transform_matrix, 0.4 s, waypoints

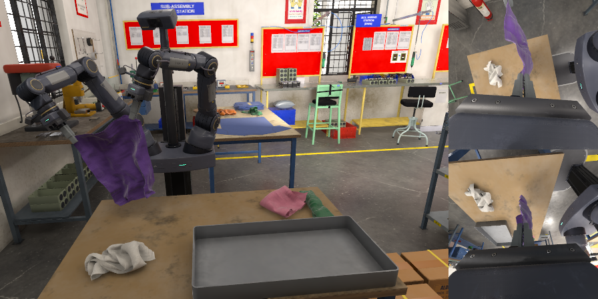R 477 -320 365, -1 51 -86, -100 -2 0, 2. L 476 -91 447, 0 -38 -92, -95 30 -12, 2. Base. Camera 1581 164 665, -95 7 -32, 9 100 -3
right matrix: 0.017 -1.000 -0.013 0.477 -0.860 -0.021 0.509 -0.320 -0.509 0.002 -0.861 0.365; gripper: 0.002
left matrix: -0.322 -0.947 -0.001 0.476 -0.875 0.298 -0.380 -0.091 0.360 -0.122 -0.925 0.447; gripper: 0.002
base: 0.000 0.000 0.000

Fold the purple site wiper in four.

right matrix: 0.011 -1.000 -0.002 0.487 -0.955 -0.011 0.297 -0.349 -0.297 -0.001 -0.955 0.387; gripper: 0.000
left matrix: -0.133 -0.991 -0.008 0.486 -0.861 0.119 -0.495 -0.107 0.491 -0.059 -0.869 0.421; gripper: 0.000
